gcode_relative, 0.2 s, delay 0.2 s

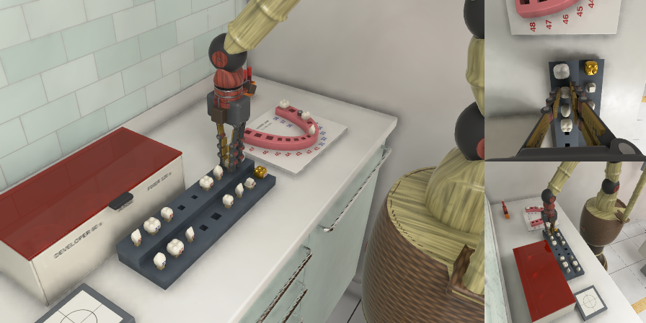R 558 96 75, 0 0 -100, -100 2 0, 21. Camera 30 828 710, 45 -68 -58, -83 -56 0

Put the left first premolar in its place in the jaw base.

G91 G1 X-3.3 Y-13.4 Z32.8 A0.0 B-0.2 C2.5 S0.0
